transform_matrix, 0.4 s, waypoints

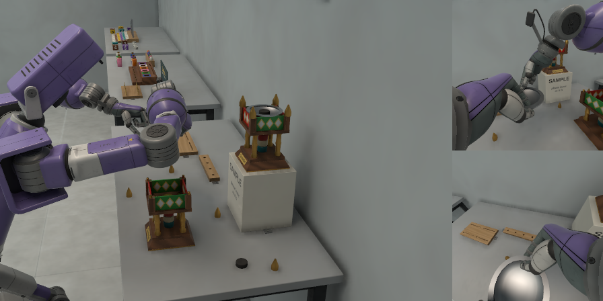R 574 69 226, -15 59 -79, 93 -18 -31, 0, tips 15 35 125, 16 55 126, 6 44 65, -10 42 57. L 474 94 226, 16 -58 -80, -93 18 -31, 0, tips 16 -38 124, 15 -60 125, 7 -44 65, -10 -42 58. Base. Camera -70 -1362 833, 48 78 -40, 86 -51 2
right matrix: 0.329 0.932 -0.154 0.574 0.789 -0.182 0.587 0.069 0.519 -0.315 -0.795 0.226; gripper: 0.000; thumb: 0.015 0.035 0.125; index: 0.016 0.055 0.126; middle: 0.006 0.044 0.065; ring: -0.010 0.042 0.057
left matrix: -0.326 -0.933 0.156 0.474 -0.792 0.179 -0.583 0.094 0.516 -0.313 -0.797 0.226; gripper: 0.000; thumb: 0.016 -0.038 0.124; index: 0.015 -0.060 0.125; middle: 0.007 -0.044 0.065; ring: -0.010 -0.042 0.058
base: 0.000 0.000 0.000

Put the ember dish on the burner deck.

right matrix: 0.328 0.932 -0.152 0.574 0.789 -0.182 0.587 0.068 0.520 -0.313 -0.795 0.226; thumb: 0.016 0.042 0.122; index: 0.018 0.048 0.123; ring: -0.010 0.043 0.057
left matrix: -0.325 -0.933 0.156 0.473 -0.792 0.179 -0.583 0.094 0.516 -0.313 -0.797 0.226; thumb: 0.017 -0.043 0.122; index: 0.017 -0.054 0.123
base: -0.025 -0.067 -0.034
